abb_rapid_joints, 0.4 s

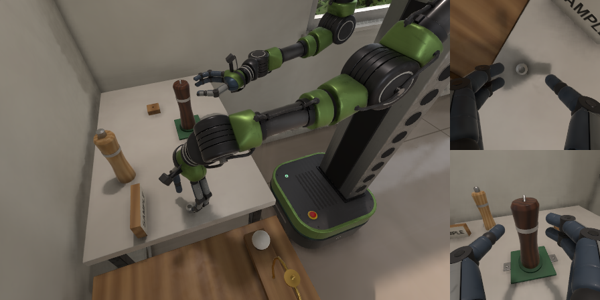R joints -6 -13 98 91 -26 0, 602 -150 171, 99 -14 -9, -14 -99 0, 59, tips 0 -38 145, 12 37 146, -12 37 147. L joints -1 32 55 34 -59 103, 733 179 56, 21 11 -97, 47 -88 0, 59, tips 0 38 145, 12 -37 147, -12 -37 147. Torso joints 669. Base. Camera 724 511 564, -20 -66 -73, -95 32 -3
T_ROB_R: MoveAbsJ [-6.4,-12.8,98.2,91.0,-25.6,0.2], vmax, fine, tool0;
T_ROB_R: g_MoveTo 58.7;
T_ROB_R: Set_thumb [0.0,-38.3,145.4];
T_ROB_R: Set_index [11.5,37.5,146.4];
T_ROB_R: Set_middle [-11.5,37.5,146.7];
T_ROB_L: MoveAbsJ [-0.5,31.8,54.7,33.7,-58.8,103.0], vmax, fine, tool0;
T_ROB_L: g_MoveTo 58.6;
T_ROB_L: Set_thumb [0.0,38.4,145.3];
T_ROB_L: Set_index [11.5,-37.4,146.9];
T_ROB_L: Set_middle [-11.5,-37.2,146.7];
Set_torso [668.8];
Set_base [0.0,0.0,0.0];

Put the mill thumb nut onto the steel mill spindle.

T_ROB_R: MoveAbsJ [-4.9,-7.8,93.1,90.9,-27.1,0.2], vmax, fine, tool0;
T_ROB_R: g_MoveTo 59.3;
T_ROB_R: Set_thumb [0.0,-38.6,145.4];
T_ROB_R: Set_index [11.5,37.8,146.4];
T_ROB_R: Set_middle [-11.5,38.0,146.7];
T_ROB_L: MoveAbsJ [0.1,33.7,47.8,35.8,-55.0,99.1], vmax, fine, tool0;
T_ROB_L: g_MoveTo 32.4;
T_ROB_L: Set_thumb [0.0,24.1,145.4];
T_ROB_L: Set_index [11.5,-23.3,146.9];
T_ROB_L: Set_middle [-11.5,-23.2,146.8];
Set_base [0.0,-0.1,0.0];
